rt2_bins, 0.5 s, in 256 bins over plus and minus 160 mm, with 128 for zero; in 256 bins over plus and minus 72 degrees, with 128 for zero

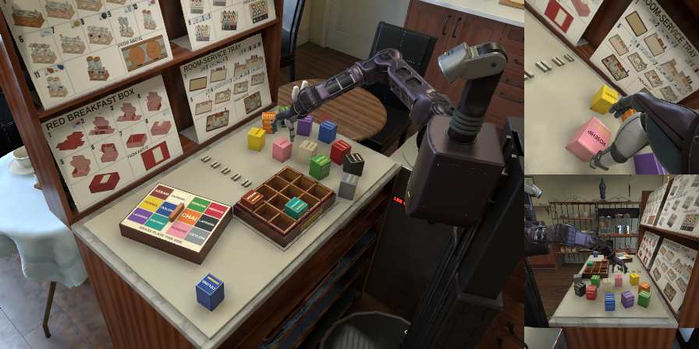R 534 -343 116, -1 0 -100, 89 -45 -1, 69, tips 12 -2 104, 20 80 105, 5 80 105, -8 34 56, -18 33 50. Base. Camera 277 918 994, 19 -74 -64, -96 -28 3

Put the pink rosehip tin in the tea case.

0 128 128 105 128 128 127 46 128 131 128 128 126 128 128 126 128 128 128 128 128 128 128 128 128 128
